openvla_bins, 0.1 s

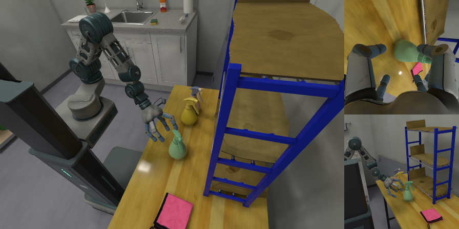R -37 95 832, 54 83 16, -18 30 -94, 108, tips 0 -63 157, 64 0 158, 0 64 158, -64 0 158. Camera 771, -7 -68 -73

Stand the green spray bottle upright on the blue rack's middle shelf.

138 139 129 129 128 126 172 128 128 128 128 128 128 128 128 128 128 128 128
